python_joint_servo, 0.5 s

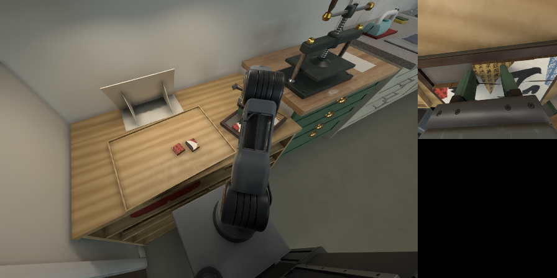R joints 38 48 78 0 55 -58, 492 -341 42, 0 0 -100, 33 -94 0, 48. Torso joints 448. Base. Head -27 54. Camera 5 133 666, 52 -27 -81, -46 -89 0
arm.servo_j([0.669, 0.832, 1.357, 0.005, 0.953, -1.009])
arm.gripper.move(0.048)
torso.move(0.448)
base.move(0.000, 0.000, 0.000)
head.move(-0.476, 0.943)

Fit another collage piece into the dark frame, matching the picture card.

arm.servo_j([0.653, 0.771, 1.406, 0.005, 0.966, -0.993])
arm.gripper.move(0.055)
